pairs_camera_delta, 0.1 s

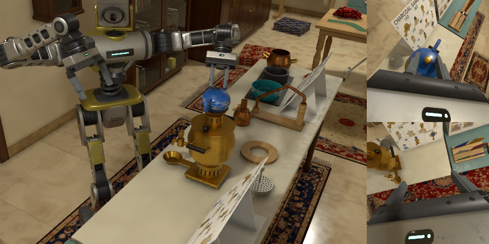R -270 -104 1247, 38 89 25, -52 43 -74, 110. L 125 -134 1452, -15 96 -24, -99 -13 10, 38. Base. Camera 1056, 5 -85 -52

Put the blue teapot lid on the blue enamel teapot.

L: position x=+0 y=-5 z=-1 rotation rx=+0.1 ry=+0.0 rz=+0.0 | base forward=+0 left=+0 turn_left=+0.0
